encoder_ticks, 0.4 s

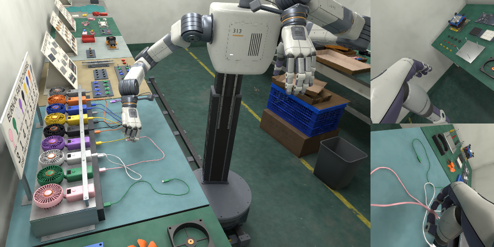R joints -44 36 35 119 59 -50 -43, 329 -477 88, 15 -26 -95, 90 44 2, 2, tips 18 34 106, 18 58 108, 6 45 62, -10 43 56, -22 42 51. L joints 104 12 -74 81 66 -97 64, 607 -15 498, 0 0 -100, -100 0 0, 96, tips 15 12 123, 21 -106 124, 4 -106 125, -13 -107 122, -28 -104 102. Torso joints 793. Base. Camera 1285 -321 791, -84 6 -54, 4 100 5
1551,2455,2447,3405,2714,1480,1560,2,18,34,106,18,58,108,6,45,62,-10,43,56,-22,42,51,3227,2188,1208,2972,2795,950,2779,96,15,12,123,21,-106,124,4,-106,125,-13,-107,122,-28,-104,102,793,0,0,2048

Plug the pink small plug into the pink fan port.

1774,2516,2314,3363,2606,1398,1721,0,18,40,104,19,52,105,6,45,62,-10,43,56,-21,41,51,3227,2188,1208,2971,2795,950,2779,96,15,12,123,21,-106,124,4,-106,125,-13,-107,122,-28,-104,102,792,0,0,2048
